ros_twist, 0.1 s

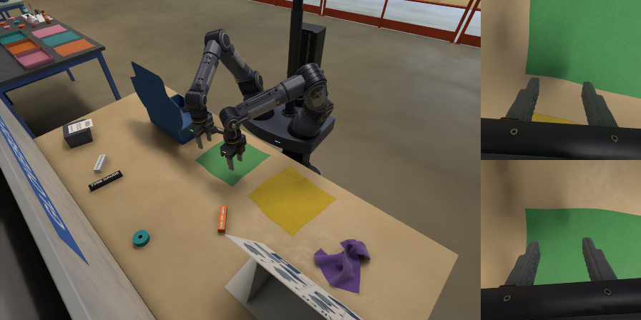R 520 -105 888, -1 0 -100, -100 -9 1, 50. L 534 90 884, -1 1 -100, -100 -9 1, 50. Base. Camera 1095 649 1675, -52 -49 -70, -64 77 -6

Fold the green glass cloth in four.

right_twist: {linear: {x: 0.048, y: 0.003, z: -0.111}, angular: {x: 0.00, y: 0.01, z: -0.54}}
right_gripper: {position: 0.050}
left_twist: {linear: {x: 0.046, y: -0.007, z: -0.092}, angular: {x: -0.05, y: -0.08, z: -0.55}}
left_gripper: {position: 0.050}
cmd_vel: {linear: {x: 0.000, y: 0.000}, angular: {z: 0.00}}
